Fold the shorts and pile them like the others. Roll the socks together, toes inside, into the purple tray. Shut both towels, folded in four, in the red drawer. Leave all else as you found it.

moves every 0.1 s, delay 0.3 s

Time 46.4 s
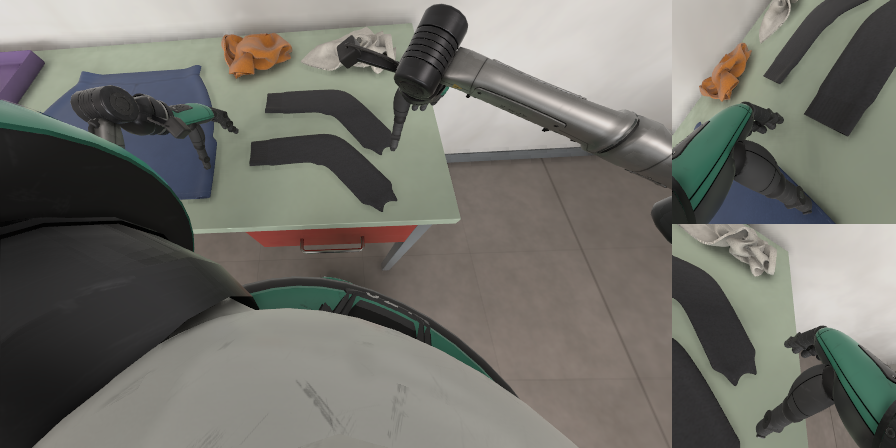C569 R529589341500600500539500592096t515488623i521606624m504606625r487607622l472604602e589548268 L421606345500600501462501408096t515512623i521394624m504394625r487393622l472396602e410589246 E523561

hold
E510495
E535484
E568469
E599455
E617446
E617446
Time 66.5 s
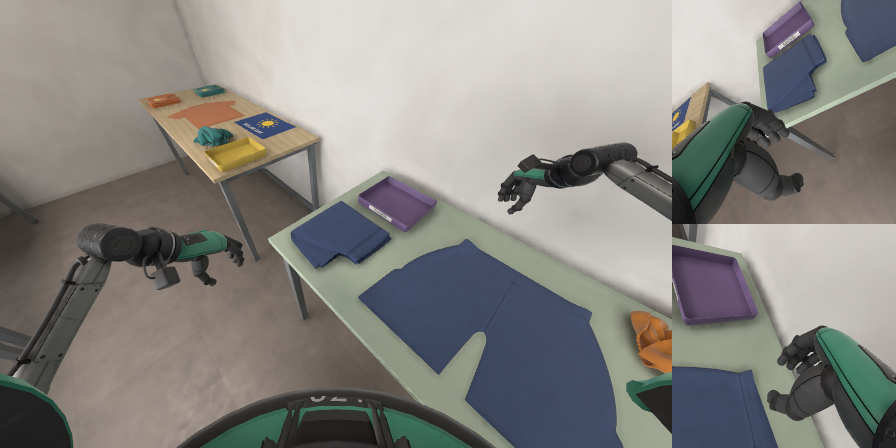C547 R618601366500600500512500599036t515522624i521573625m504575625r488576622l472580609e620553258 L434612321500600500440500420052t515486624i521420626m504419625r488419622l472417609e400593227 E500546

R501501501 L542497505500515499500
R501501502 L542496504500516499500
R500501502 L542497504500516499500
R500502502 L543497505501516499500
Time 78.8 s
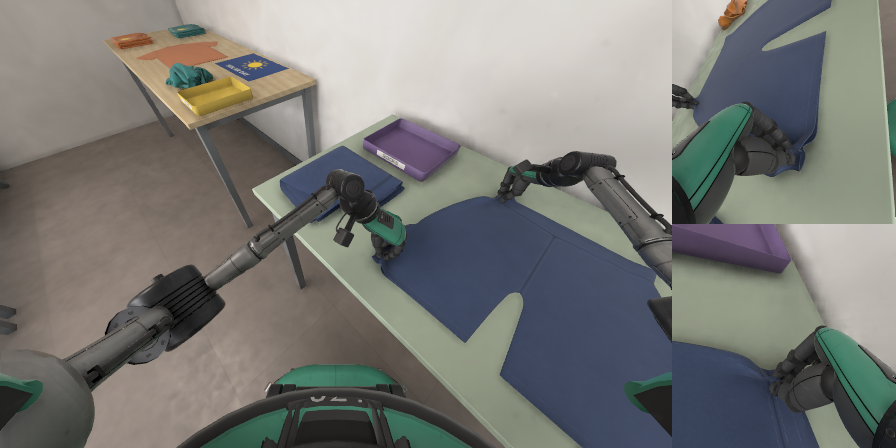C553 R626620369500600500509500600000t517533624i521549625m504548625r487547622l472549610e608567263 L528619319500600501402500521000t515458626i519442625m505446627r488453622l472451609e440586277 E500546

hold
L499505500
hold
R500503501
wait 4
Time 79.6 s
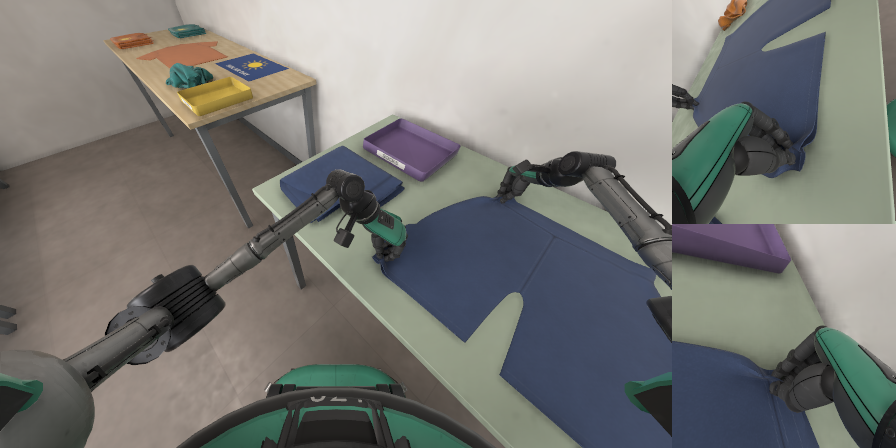C553 R626621369500600500509500600000t517534624i521549625m503547625r487547622l472549610e608567263 L528620319501600501402500521000t515458626i520442625m503447627r488454622l472451609e440586277 E500546

R501503500
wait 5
R501500500 L500501499
R502495499 L501495498
R504488497500499500500 L503487496499501500500
R505482496 L505479495
R504479495500499500500 L505475493500501500500
R504479495500498500500 L506474493500501500500
R504480495 L505476494
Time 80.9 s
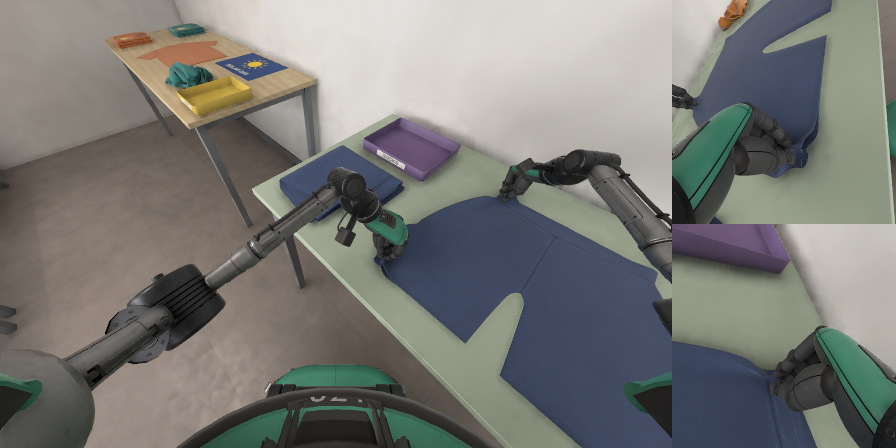C553 R626619368500600500509500600000t517534624i521550625m503547625r487547622l472549610e609566261 L528618318500600500402500521000t515458626i521443625m502447628r488454622l472451609e440586277 E500546

R504483497500499500500 L505479495500501500500
R503487497 L504484496
R502490498500499500500 L503488497500501500500
R501494499 L501494498
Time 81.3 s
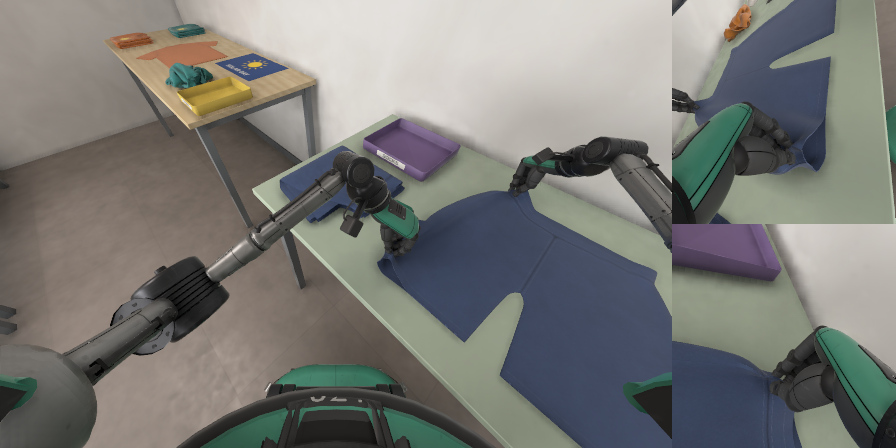C553 R628610366500600500506500600000t517534624i521550626m503547625r487547621l472549610e612563259 L531607315501600500403501523000t515458626i521443625m502447628r488454622l472451609e442584280 E500546

hold
hold
hold
hold
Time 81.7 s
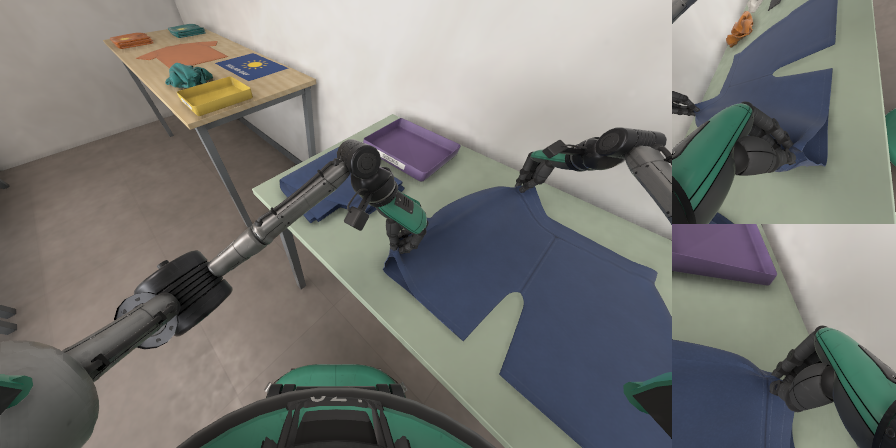C553 R629606365501600500505500600000t517534624i521550626m503547625r487547621l472549610e613562259 L532602314501600500403500524000t515458626i521443625m502447627r488454622l472451609e443582281 E500546

hold
hold
hold
hold
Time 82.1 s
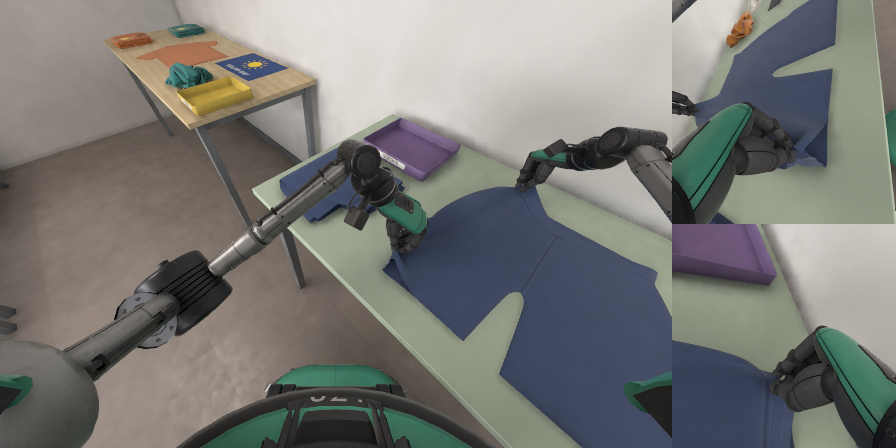C553 R629606365500600500505500600000t517534624i521550626m503547625r487547621l472549610e613562259 L532602314501600500403501524000t516456625i521443625m503451626r488454622l472451609e443582281 E500546

R501498499 L501494498500502500500
R502495497 L504487495500503500500
R503492496500499500500 L507480492500504500500
R504490495500498500500 L510475489500506500500e507486512
R504489495500498500500 L512473487500507500500e507481515
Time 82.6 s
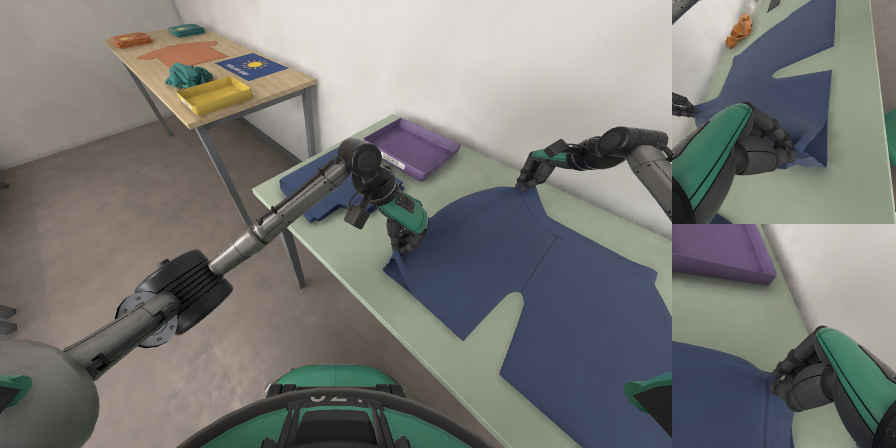C553 R629606365500600500505500600000t517534624i521550626m503547625r487547621l472549610e613562258 L532601314501600500403500525000t516456625i521443625m503451626r488454622l472451609e443582281 E500546

R505489494500498500500 L513473486500507501500e510482513
R506489493 L514474485499506500500t506455472e512484511
R506490492500498500500 L515474484499506500500e510481513
R506491492 L515475483500506500500m501508495e509478513
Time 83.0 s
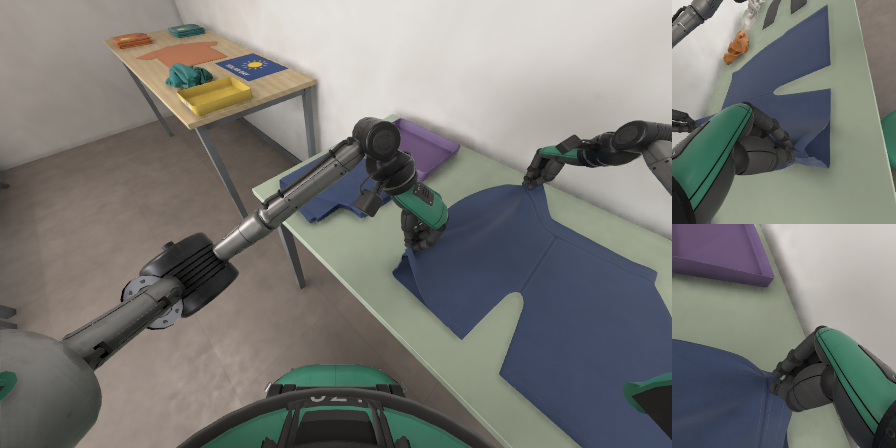C553 R631602363500600500503500600000t517534624i521550626m503547625r487547621l472549610e615560257 L537590309500600500406500533000t516455625i521443625m504454625r488454622l472451609e446577286 E500546

R507491492500498500500m503488493 L516477482500506500500e509476513
R506491493 L516480483499506500500e508476511
R506493493499499500500 L514484485499505500500e507478510
R504494495499499500500 L511487487500504499500e506482507
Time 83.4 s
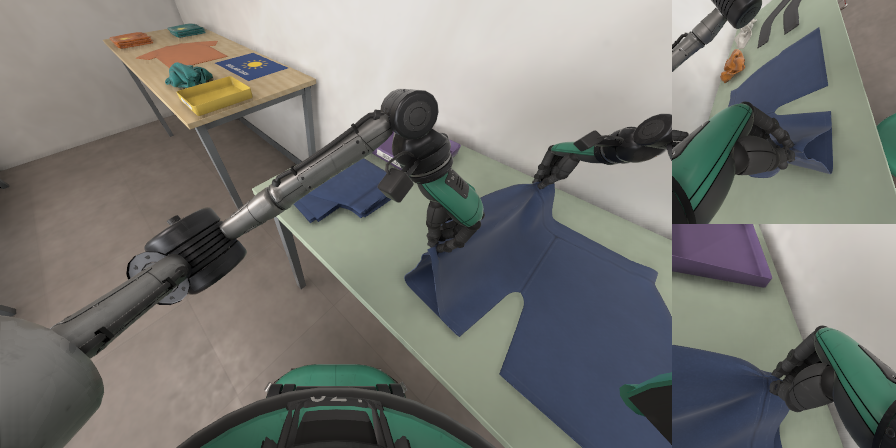C553 R633598360501600500501500600000t517534624i521550626m503547625r487547621l472549610e617558254 L542581303500600500409500541000t516455625i521442625m505462620r488454622l472451609e451569291 E500546

R503496496500499500500 L508491491e504488504
L504495495500501500500e503493502
R501499499
L500500499
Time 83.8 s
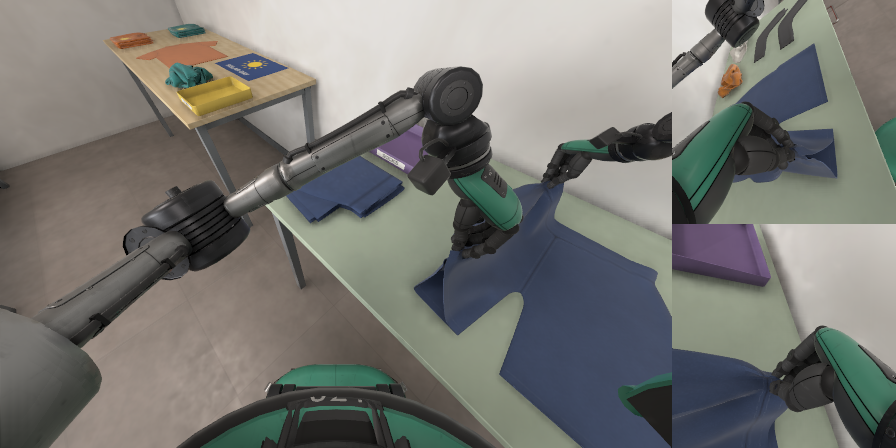C553 R635595358500600500499500600000t517534624i521550626m503547625r487547621l472549610e618557253 L548574296500600500412500548000t516454625i521442625m505462620r488454622l472451609e454559295 E500546

L500499500
hold
hold
hold
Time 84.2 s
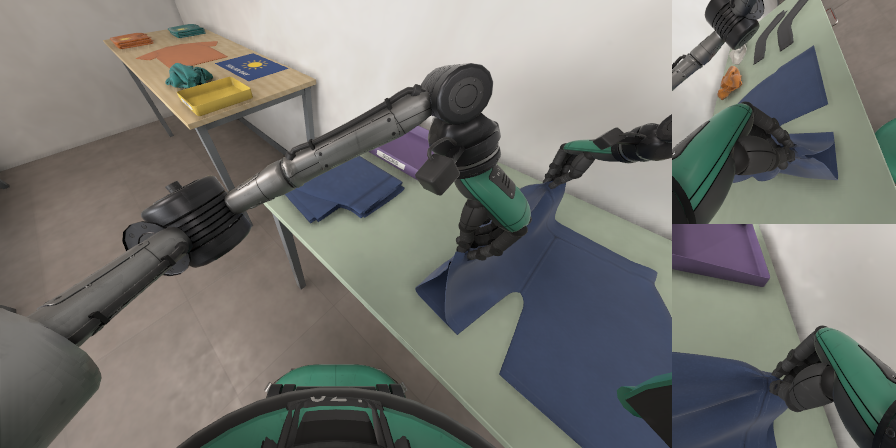C553 R636595357500600500498500600000t517534624i521550626m503547625r487547621l472549610e619556252 L549573295500600500412500548000t516454625i521442625m505462620r488454622l472451609e455558296 E500546

B498498502
B494495504
B489490506
B485486508
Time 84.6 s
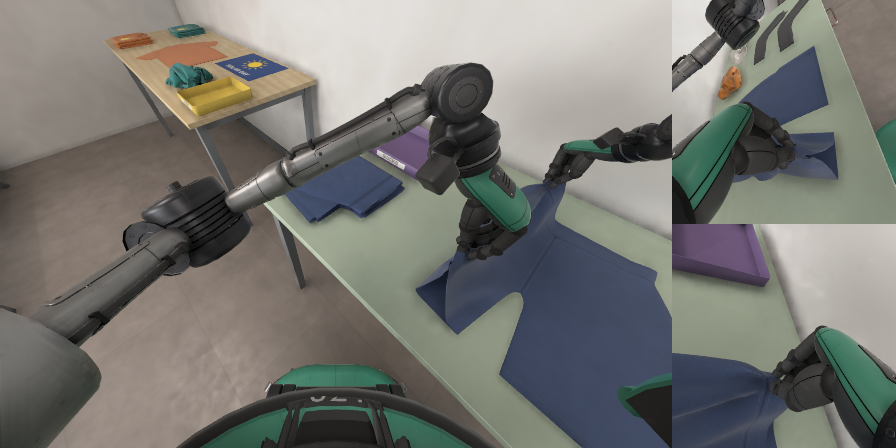C553 R636595357500600500498500600000t517534624i521550626m503547625r487547621l472549610e619556252 L549573295500600500412500548000t516454625i521442625m505462620r488454622l472451609e455558296 E500546

B480483510
B476480512
B473476515
B470473517
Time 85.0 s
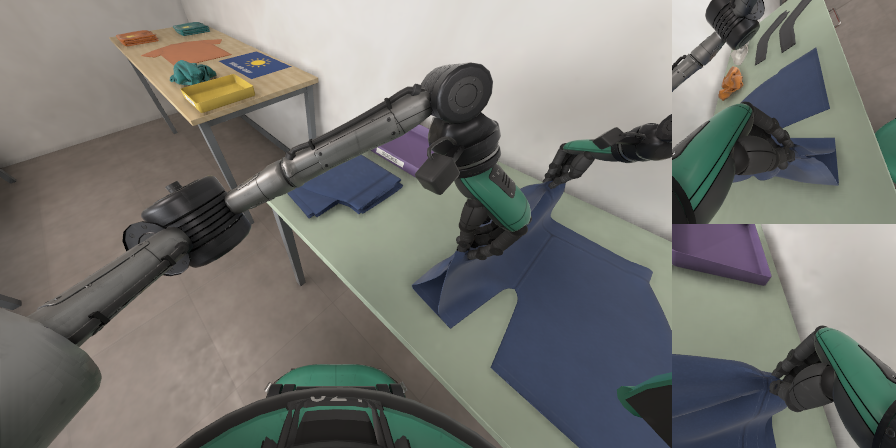C553 R636595357500600500498500600000t517534624i521550626m503547625r487547621l472549610e618556252 L549573295500600500412500548000t516454625i521442625m505462620r488454622l472451609e454558297 E500546

R501500499 B467470518
B465468519
B463467520
B461466520
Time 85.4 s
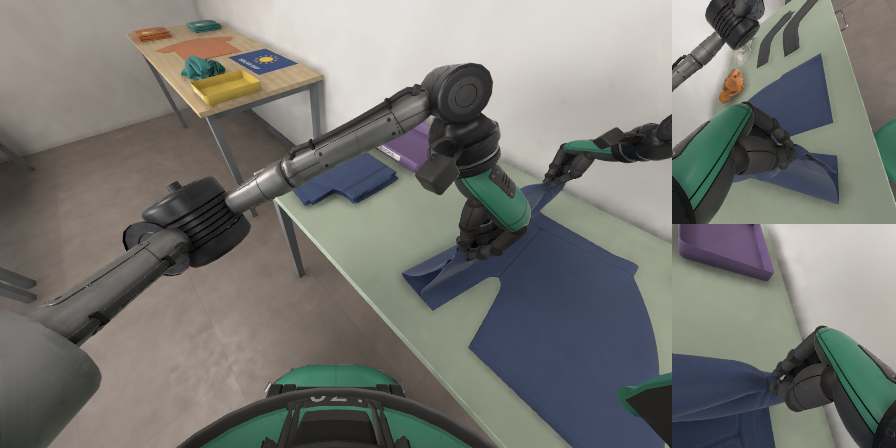C553 R636595357501600500498500600000t517534624i521550626m503547625r487547621l472549610e619556252 L549573295500600500412500548000t516454625i521442625m505462620r488454622l472451609e455558295 E500546

B461465521
B461464521
B461465521
B462466521
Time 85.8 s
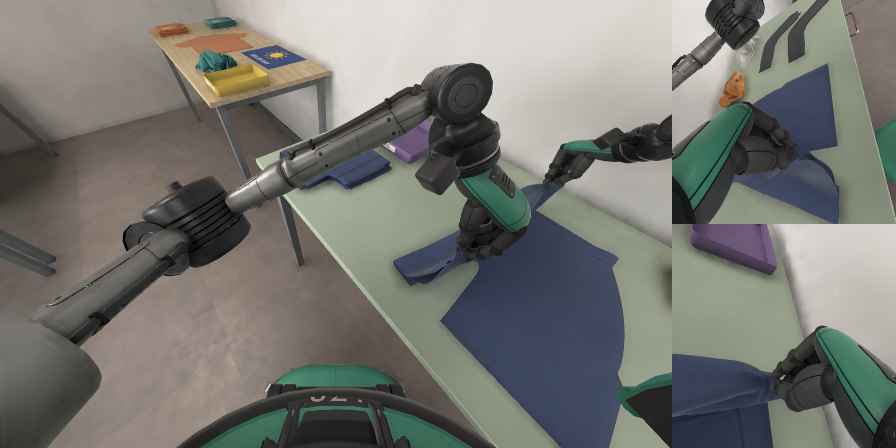C553 R636595357501600500498500600000t517534624i521550626m503547625r487547621l472549610e617556253 L549573295500600500412500548000t516454625i521442625m505462620r488454622l472451609e454558298 E500546

B464467520
B465469519
B468471517
B471474516
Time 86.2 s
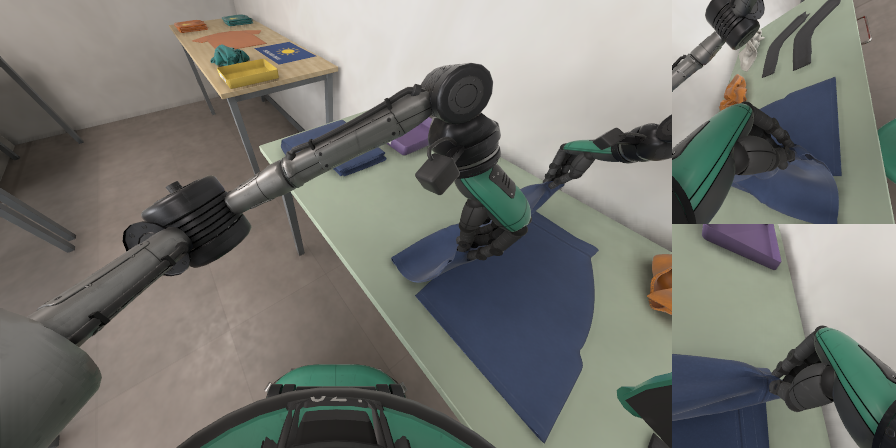C553 R636595357500600500498500600000t517534624i521550626m503547625r487547621l472549610e617556253 L549573295500600500412500548000t516454625i521442625m505462620r488454622l472451609e453558298 E500546

B474477514
B477481512
B482484509
B487488507
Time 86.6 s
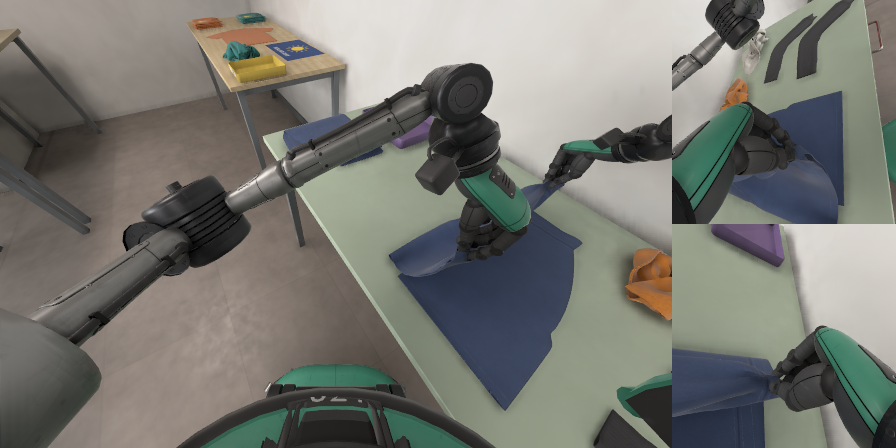C553 R636595357500600500498500600000t518534624i521550626m503547625r487547621l472549610e617556253 L549573295500600500412500548000t516454625i521442625m505462620r488454622l472451609e454558298 E500546

B491492505
B495496503
hold
hold
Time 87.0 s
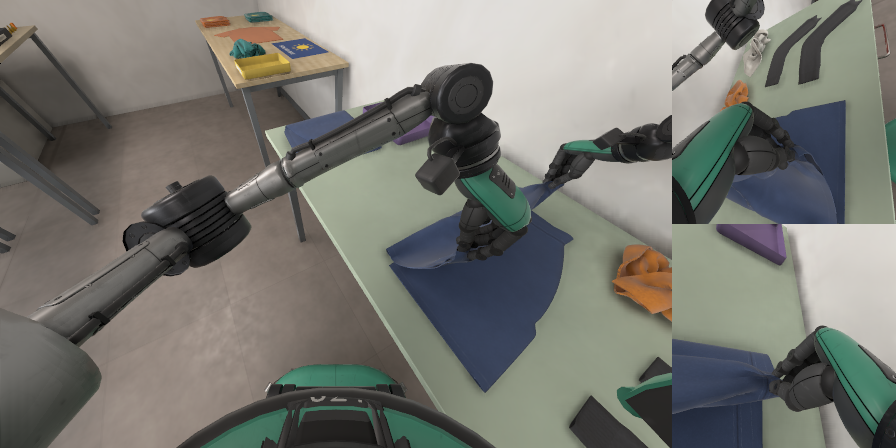C553 R636595357500600500498500600000t518535624i521550626m503547625r487547621l472549610e618556253 L549573296500600500412500548000t516454625i521442625m505462620r488454622l472451609e454558297 E500546

hold
hold
hold
hold
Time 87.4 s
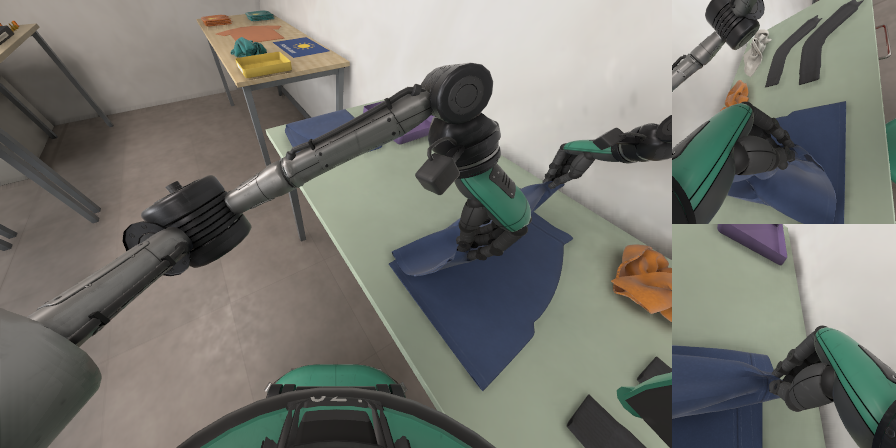C553 R636595357500600500498500600000t518535624i521550626m503547625r487547621l472549610e619556252 L549573295500600500412500548000t516454625i521442625m505462620r488454622l472451609e455558295 E500546

hold
hold
hold
hold
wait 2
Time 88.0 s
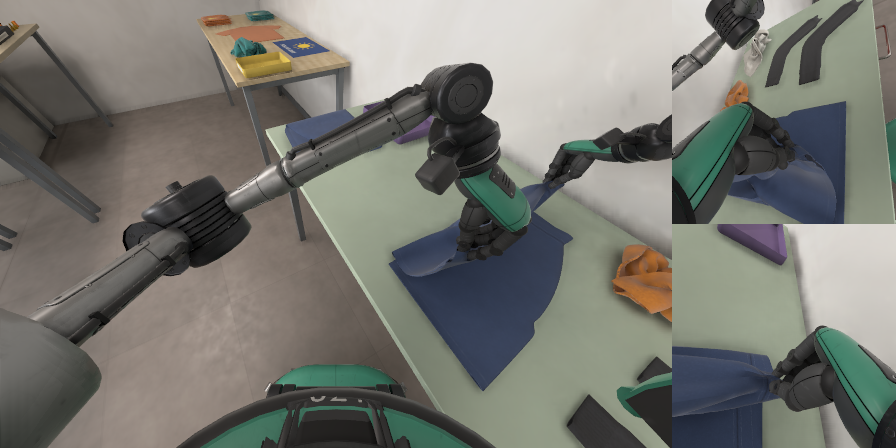C553 R636595357500600500498500600000t518535624i521550626m503547625r487547621l472549610e619556252 L549573295500600500412500548000t516454625i521442625m505462620r488454622l472451609e455558296 E500546

R501500498501500500500 L501502496500501500500
R502502495 L503505492e499497501
R504504491502499500500 L505508488500502500500e498493503
R504504490503499500500 L506510485500503500500e498491504
R505505488504499501500 L507513483500504500500e499492503
R505505489504499501500 L507514483500504500500e500492503
R506506488503499500500 L507514483500504500500e501492502
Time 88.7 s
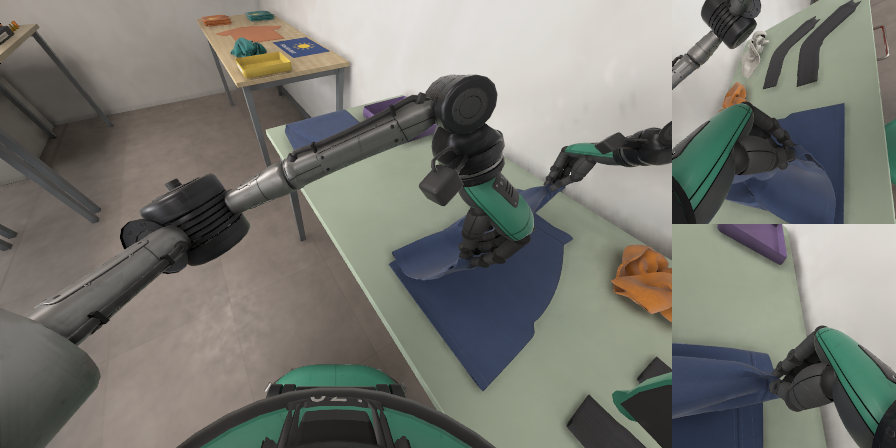C553 R637596355500600502498498600000t518535624i521550626m503547625r487547621l472549610e620556249 L551575293500600500413500550000t516454625i521442625m505462620r488454622l472451609e454557296 E500546

R505507489503499500500 L507514483500504499500e502492502
R505506489504499501500 L507514483500504499500e503491502
R504506489504499501500 L507515483500503500500e504492502
R504507489504499500500 L507515484500503500500e506491501
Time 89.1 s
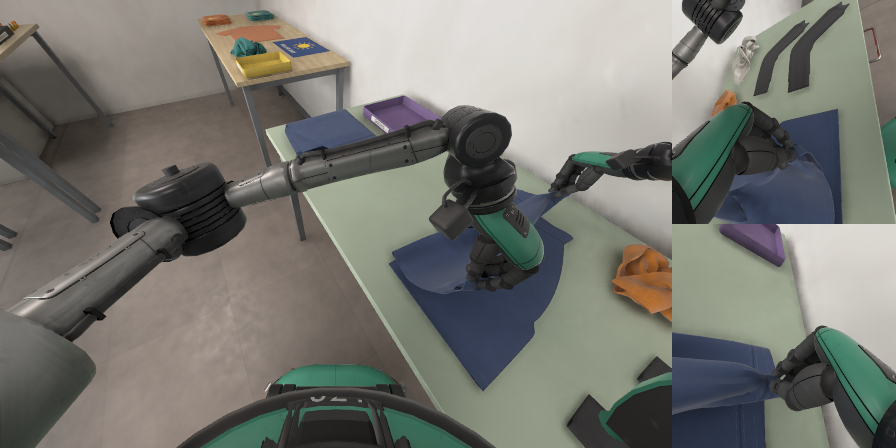C553 R639598351500600507497493600000t518535624i521551626m503546625r487547621l472549610e622554242 L554581286499600500416499555000t516454625i521442625m505462620r488454622l472451609e455553297 E500546

R505507490503499500500 L507516484500504500500e507491501
R504507490503498501500 L506516485501503501500e509495499
R504507490504498501500 L506517484501503502500e511501498
R504507490504498500500e499505487 L506517484502503502500
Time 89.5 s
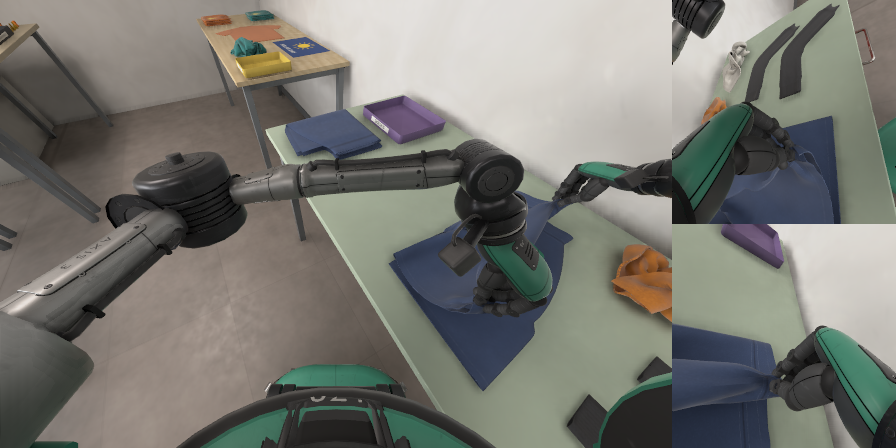C553 R641600347499599512496488599000t518536624i521551626m503546625r487547621l472549610e624552235 L556587279500600501419499559000t516454625i521442625m505462620r488454622l472451609e456549298 E500546

R505508490504499500500e498507488 L506518484502503502500
R504507490504499500500 L506517485502503502500
R504508490504498500500 L506518485501503502500
R504509491504498501500 L506518486502503502500e512513493
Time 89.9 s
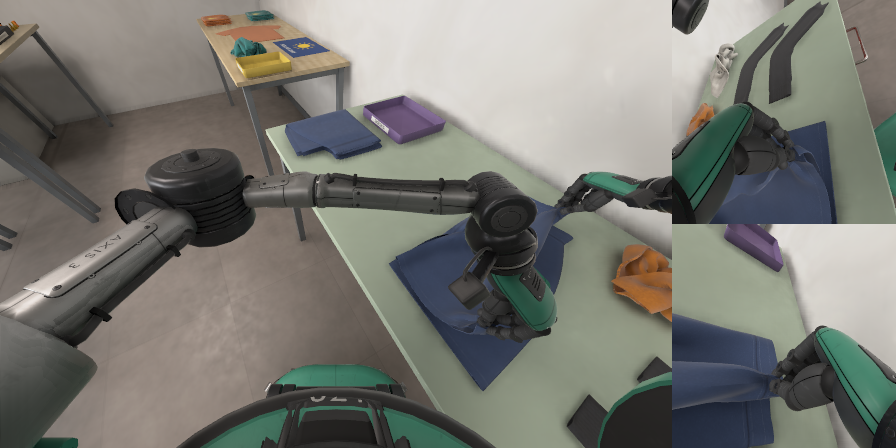C553 R642603343498598518493482598000t518536624i521551626m503546625r487547621l472549610e624554230 L559594273498600502422497562000t516454625i521442625m505462620r488454622l472451609e461549297 E500546

R505509492504498501500 L506519487502503502500e511519490
R504510492504498500500 L505519488502502502500e511522489
R504510492505498500500 L505519489502502502500e510521488
R504512492505498501500 L505518490502502502500e510521487
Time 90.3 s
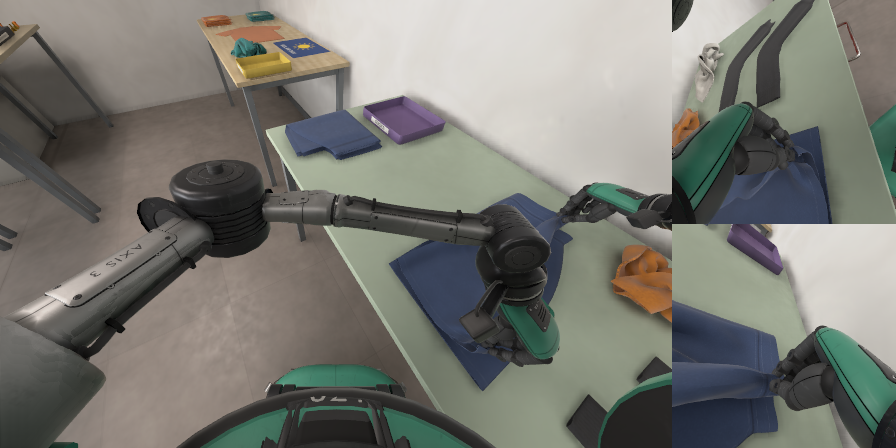C553 R644608339497597524491476597000t518536624i521551626m503546625r487547621l472549610e622559226 L562603267494600505425493566000t516454625i521442625m505462620r488454622l472451609e466552295 E500546

R503510494505499501500i496472485 L504516492502502502500e508519487
R502509496504499500500 L502513493e506516489
R502507497 L501510495501501501500e504511492
Le502506496
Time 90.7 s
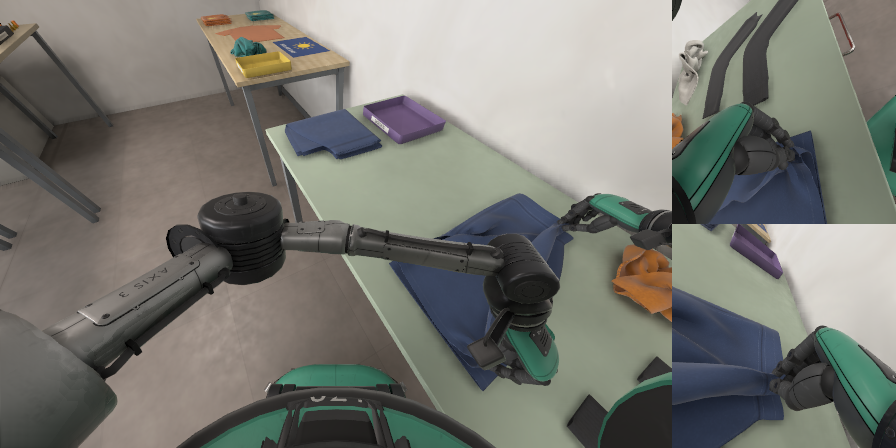C553 R646612336496595530488469594000t518536624i521551626m503546625r487547621l472549610e619565223 L564611262492599508427488568000t516454625i521441625m505462620r488454622l472451609e471560290 E500546

hold
hold
hold
hold
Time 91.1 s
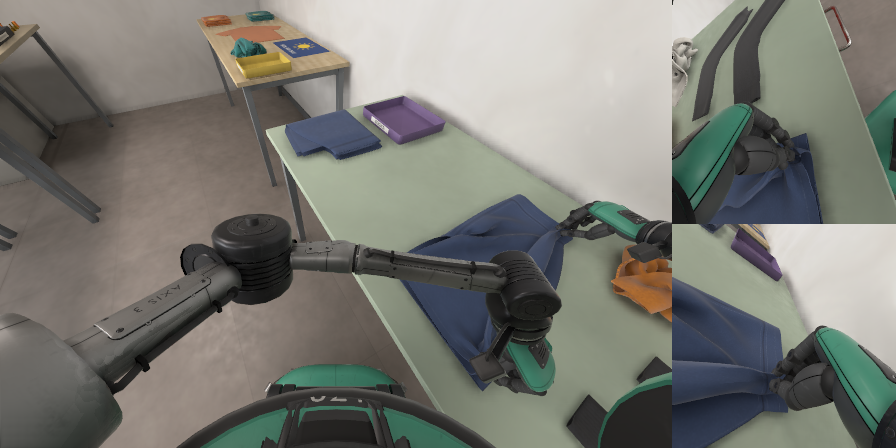C553 R647615335496594534487466593000t518536624i522551626m503546625r487547621l472549610e617569222 L565615260490599510429486569000t516454625i521441625m505462620r488454622l472451609e472565286 E500546

R502501498 L500501496
R504502496 L501503493
R505503494 L502504491
R505503494 L502503491e503507494
Le502507495
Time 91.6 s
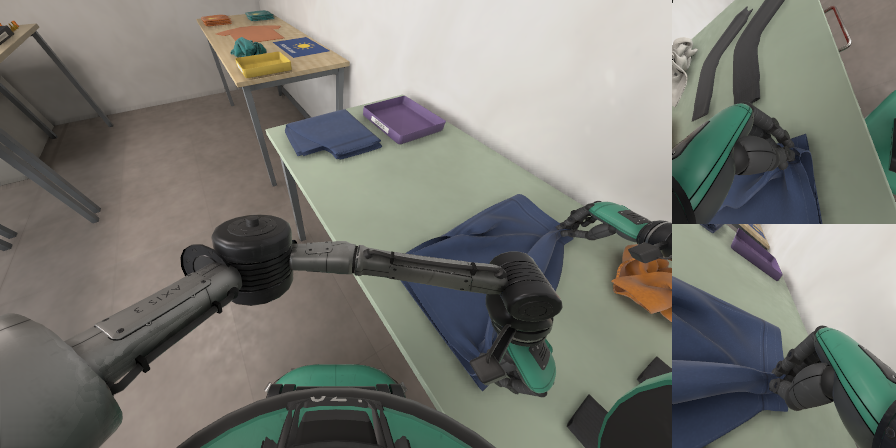C553 R647615334496594533487466593000t518536624i522551626m503546625r487547621l472549610e617569222 L565615260490599510429486569000t516454625i521441625m505462620r488454622l472451609e472565286 E500546

L500500497
R501500500
hold
hold
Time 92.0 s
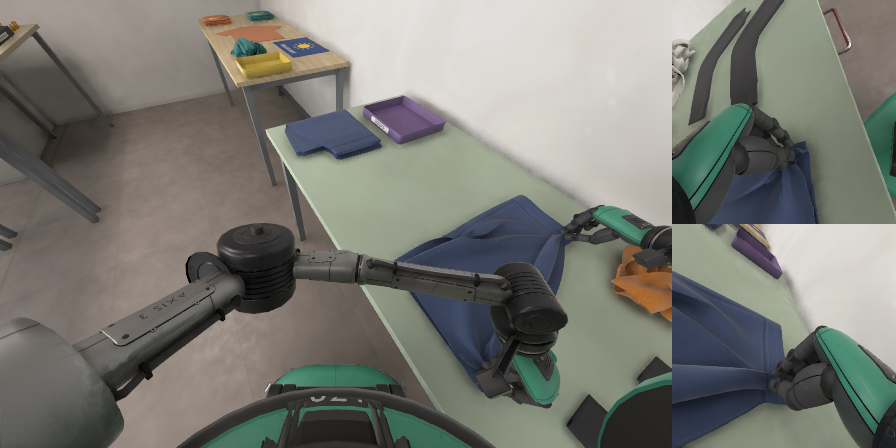C553 R649616332495594534487466593000t518536624i522551626m503546625r487547621l472549610e616569222 L566617257490599510429486569000t516454625i521441625m505462620r488454622l472451609e473568285 E500546

R500500500501500500500t503540478i496474486m502490494r500501500l500501500 Lt505458475i498525489m500501499r500499500l500499500
R501499500t500526488i498487493m501500497r499508501l498508501 Lt503476487i499514494m499491503r499491501l499493501
R501499500500500500500t497501498i499509500m500511499r499519501l498518501 Lt500506499i499497499m499475506r499484501l499481501
Rt496485501i499520500m500522502r499522500l500523500 L500500499t500525501i498488499m499472505r500478500l500480500
Rt496481501i499520499m501518500r501514499l501516499 Lt500527502i499488500m499469506r501485500l501484499
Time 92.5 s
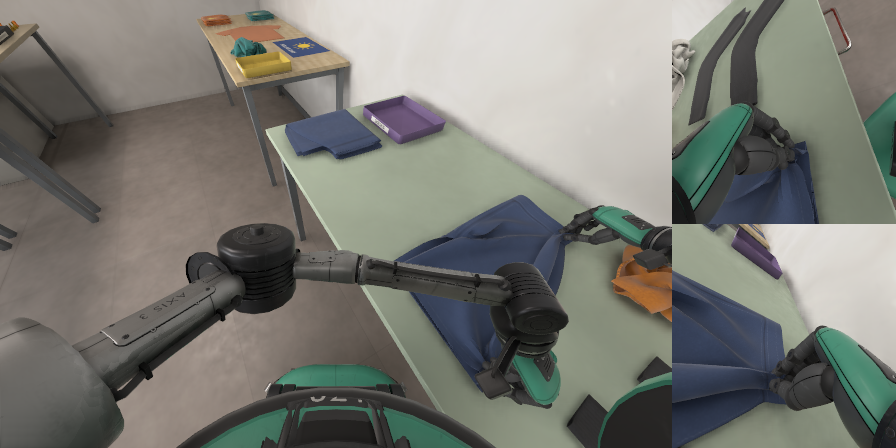C553 R649617332495594534487466593000t518536624i522552626m503546625r487548621l472550610e616570222 L566616257490599510429486569000t516452624i522440626m505461620r488453622l472450609e473568284 E500546

Rt498483501m501515500r501509499l502508499 Lt499525501i500490500m500479502r501491499l501492499
Rt500494500i500504499r501504500l501503499 Lt499510499i500495499m500485500r500495499l501495500
Rt501500500m500503500 Lt499503500m501490500
Ri500499500 Lt500499500i499501499r500498500
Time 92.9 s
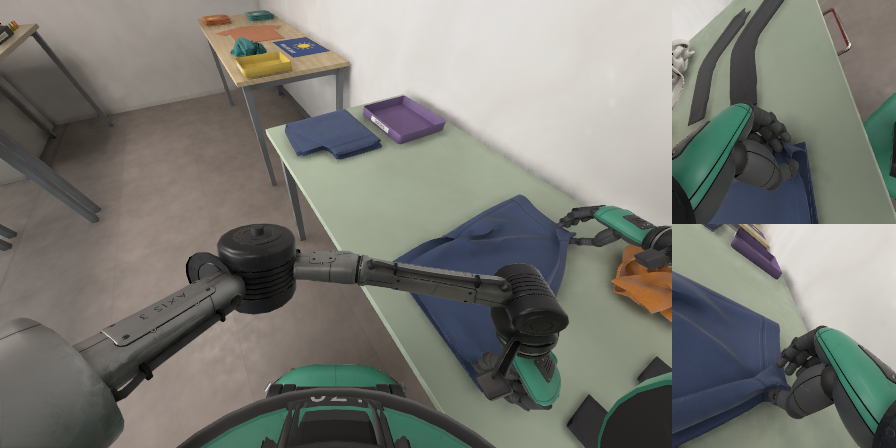C553 R649616332495594534487466593032t515523624i521571625m504568625r487570622l472573610e616570222 L566617257490599510429486569029t516473625i521426626m504432625r488431622l472428609e473568284 E500546

Li499503500m501497501
Li499504500
Li500505500m500500501
Li500505500
Li500505500m500501501
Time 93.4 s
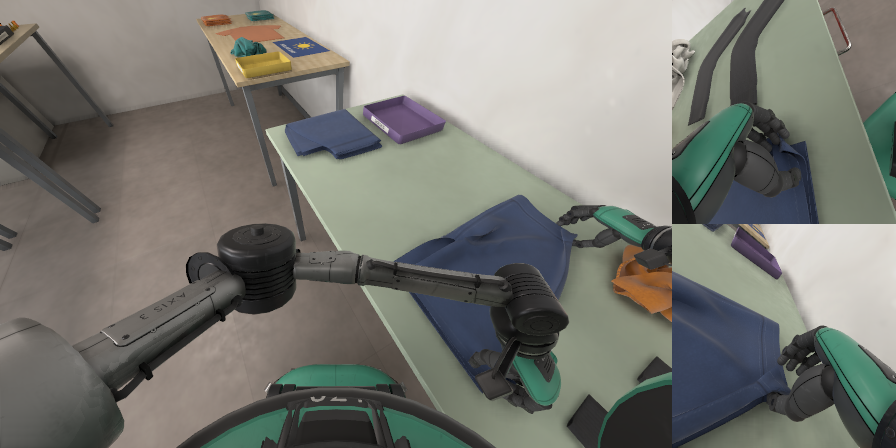C553 R649616332495594534487466593037t515521624i521573625m504573625r488573622l472575609e616570222 L566617257490599510429486569041t515479624i521423625m504422625r488427621l473425610e473568284 E500546

Lm501502500
Li500501500m501503500
Li500499500
R500499499 L500499499m500502500
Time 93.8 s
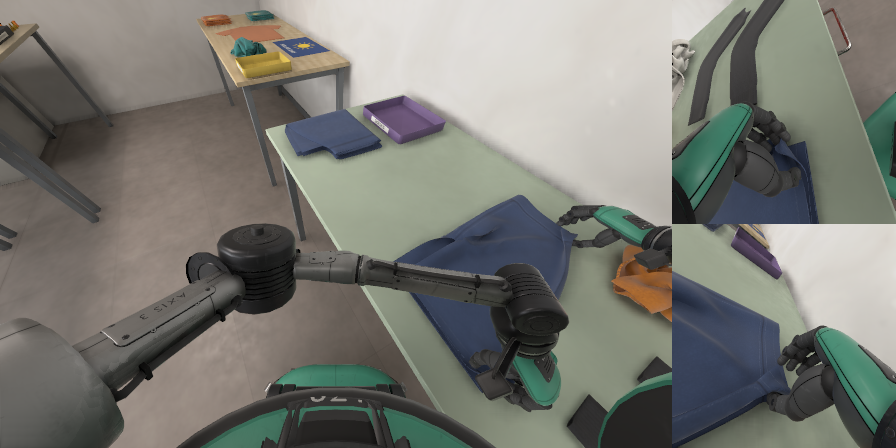C553 R649616332495594534487466593037t515521624i521573625m504573625r488573622l472575609e616570222 L566617257490599510429486569038t515479624i521428625m504423626r488427622l473425610e473568284 E500546

Li500498500m500502500
R501499498 L500499499
L501499499m499502500
R501499499 L501498498
R500499499
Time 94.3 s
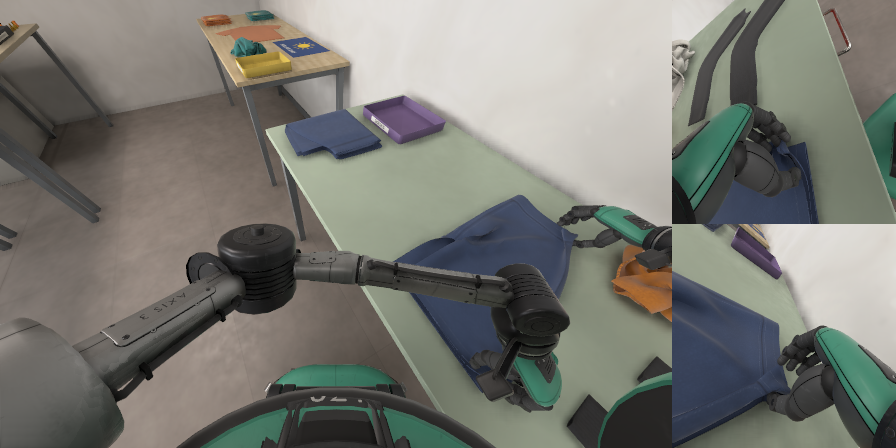C553 R649616332495594534487466593037t515521624i521573625m504573625r488573622l472575609e616570221 L566616256490599510429486569036t515479624i521428625m505426626r488427622l473425610e473568284 E500546

R500498498 L500499499m500500499
L500499499
R501499499 Lm500499500
L500499499
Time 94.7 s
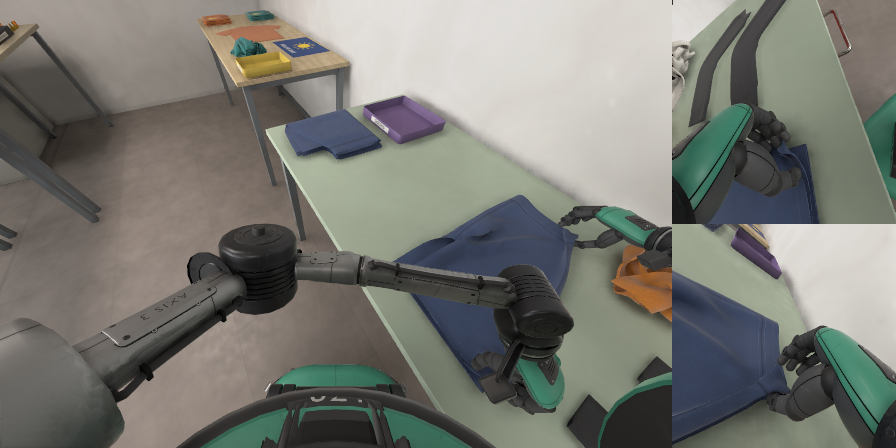C553 R649616331495594534487466593037t515521624i521573625m504573625r488573622l472575609e616570221 L566616256490599510429486569036t515479624i521427625m504428626r488427622l473425610e474568284 E500546

hold
hold
R499492500497501500500 L499492499499499498500
R499483500494503499500 L499484499497498496500
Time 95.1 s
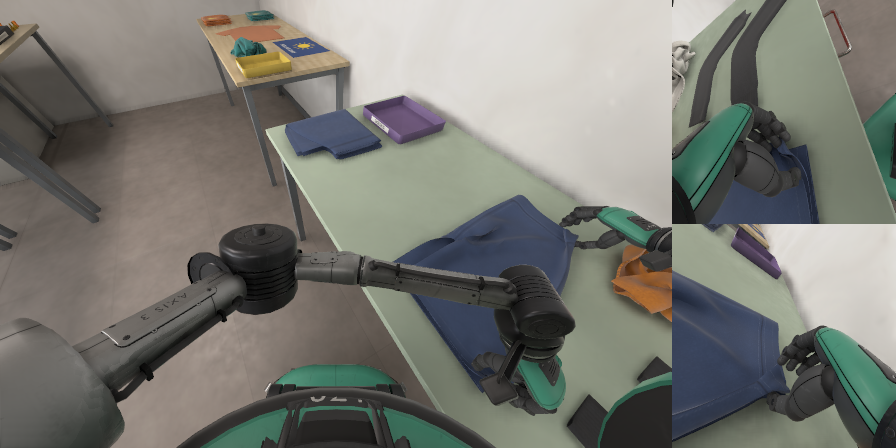C553 R650616331495594534487466593037t515521624i521573625m504573625r488573622l472575609e616570221 L567616256490599510429486569036t515479624i521427625m504428625r488427622l473425610e474567284 E500546

R499474499490504499500 L498475500494496494500
R498470498487505499500 L497471500493495493500
R497468496488505499500 L497469502495494495500e489491510
R496469493491504499500 L499470503498495498500e494480514
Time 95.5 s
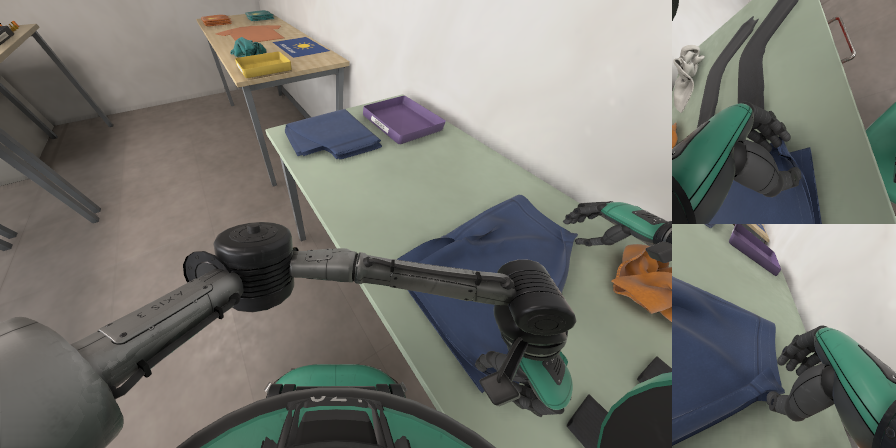C553 R650612331497596529489471595037t515521624i521573625m504573625r488573622l472575609e618566220 L566611255494600507427491568036t515479624i521427625m504427625r488427622l473425610e472568285 E500546

R495471487493503499500 L500471506499495499500e498474515
R493473482494503500500 L500473509499495500500e497473514
R491474476494504500500 L500474514500495500500e497472512
R490476472493504500500 L500476517500496500500e497472511
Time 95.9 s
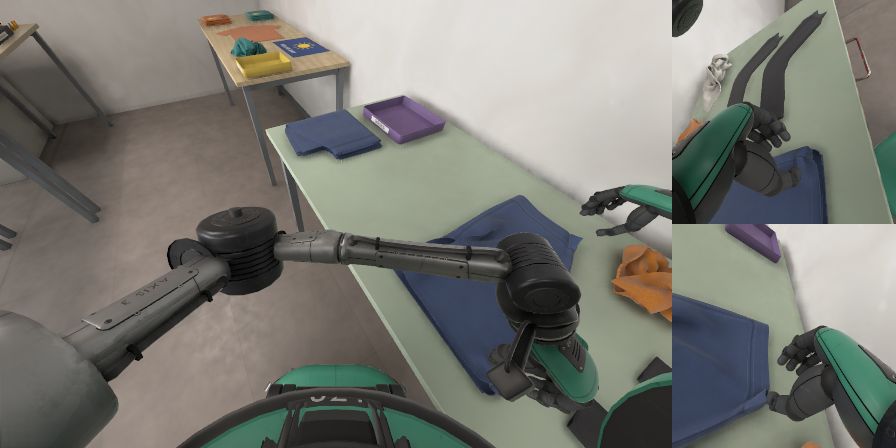C553 R649598328499599514496486599037t515521624i521573625m504573625r488573622l472575609e623555219 L566599256500600501422500562036t515479624i521427625m504427625r488427622l473425610e468564289 E500546

R489480470494503500500 L500480519500496500500e496473510
R490484471495502500500 L501485518500496500500e496476508
R492489475496502500500 L501489515500497500500e497481505
R493493481496501501500 L500492511500498500500e498487503
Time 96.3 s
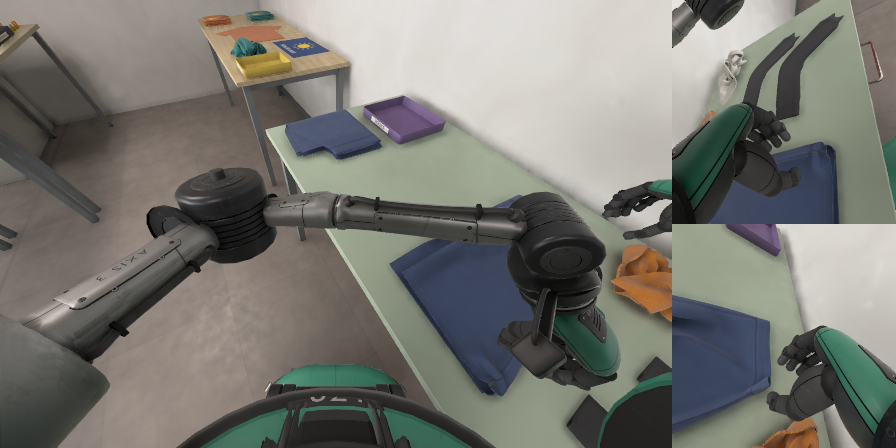C553 R645588317500600506501494600037t515521624i521573625m504573625r488573622l472575609e622556213 L566588262500600500418500557036t515479624i521427625m504427625r488427622l473425610e467553294 E500546

R496496490 L500496507e498493502
R498499497499500500500
R500500500
hold
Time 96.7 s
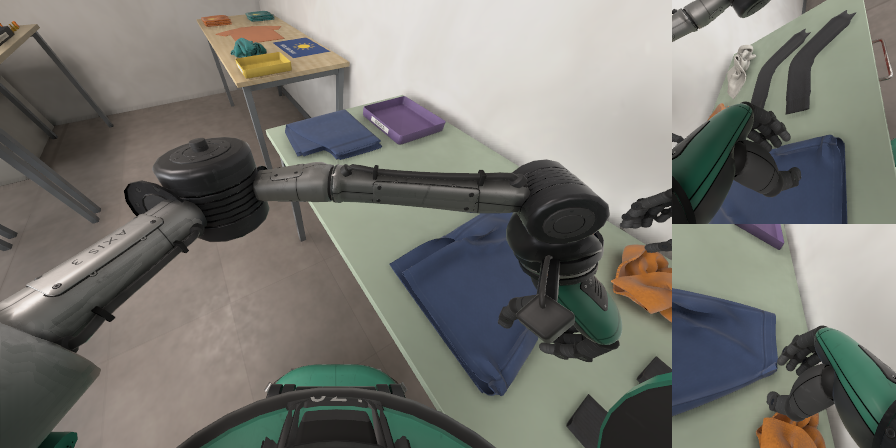C553 R641584308500600501504499600037t515521624i521573625m504573625r488573622l472575609e619559207 L566584268500600500415500553036t515479624i521427625m504427625r488427622l473425610e465545297 E500546

hold
B500501496
B500504487
B500508477
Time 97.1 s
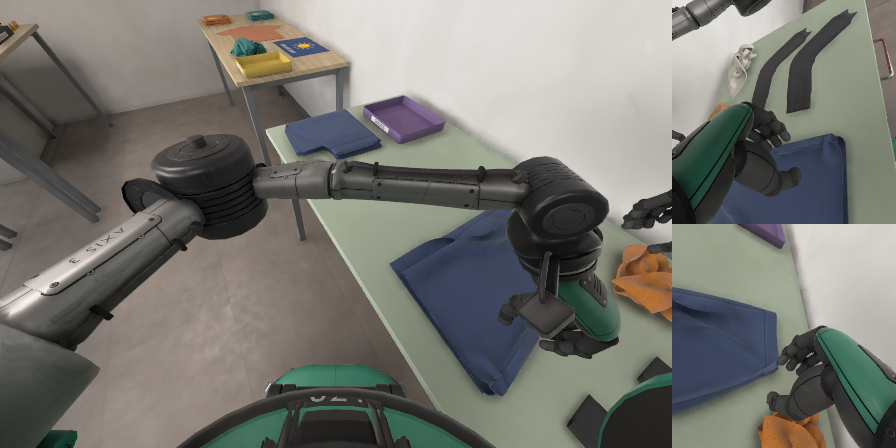C553 R641584308500600500504500600037t515521624i521573625m504573625r488573622l472575609e619559206 L566584268500600500415500553036t515479624i521427625m504427625r488427622l473425610e465544297 E500546

B500511468
B500514460
B500516451
B500519443
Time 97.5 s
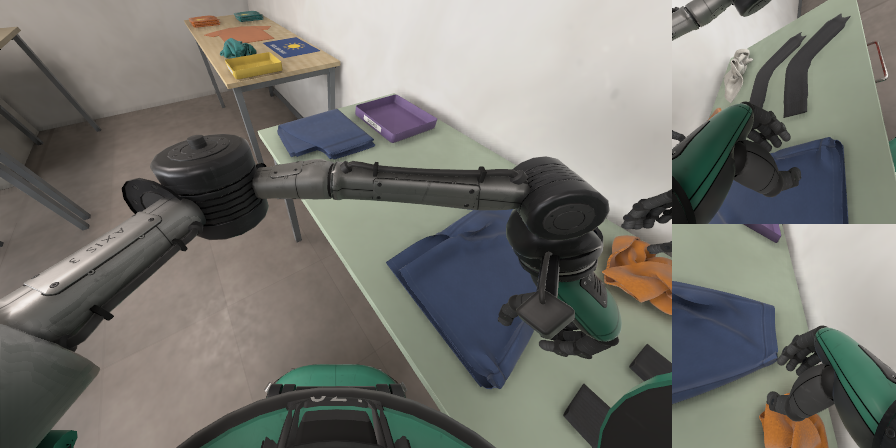C553 R641584308500600500504500600037t515521624i521573625m504573625r488573622l472575609e618559206 L566584268500600500415500553036t515479624i521427625m504427625r488427622l473425610e465544297 E500546

B500521436
B500523431
B500525425
B501527421
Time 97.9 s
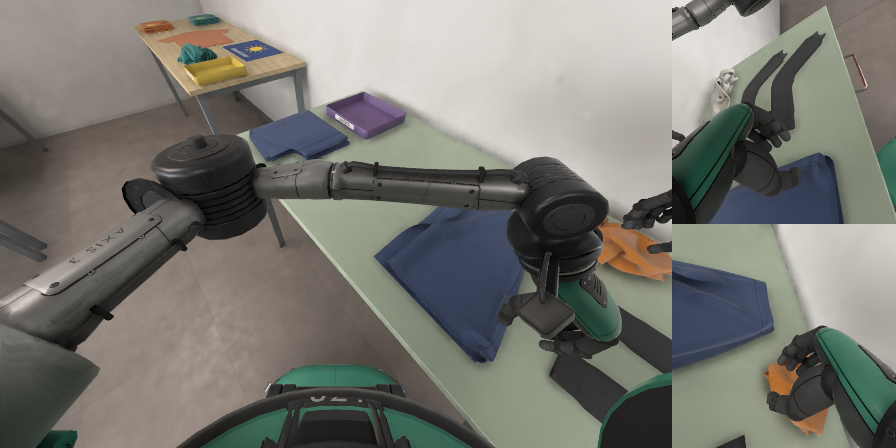C553 R641584308500600500504500600037t515521624i521573625m504573625r488573622l472575609e620559209 L566584268500600500415500553036t515479624i521427625m504427625r488427622l473425610e464544296 E500546

B501527418
B501528416
B501528415
B501528415
